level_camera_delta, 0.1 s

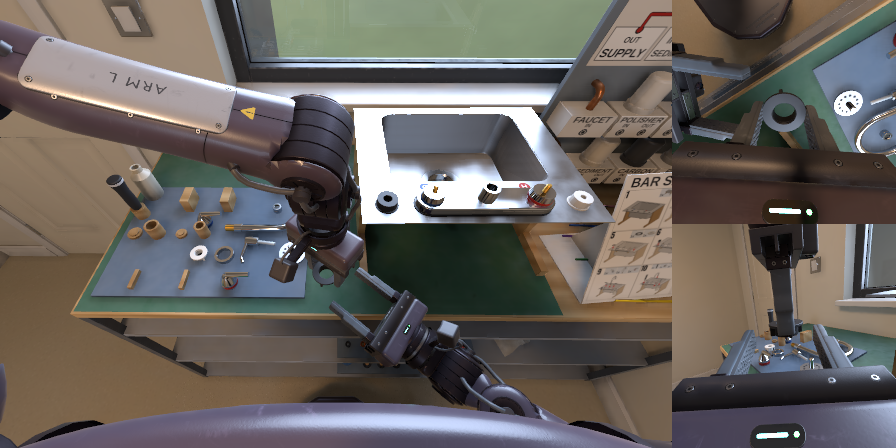R 23 463 204, -79 -20 58, 60 0 80, 65. L -17 452 237, 1 100 1, -80 0 60, 46. Base. Head 0 53. Camera 646, 0 80 60, 100 0 0

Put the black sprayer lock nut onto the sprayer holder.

R500500500500500500500 L502499499500500500490 B500500500
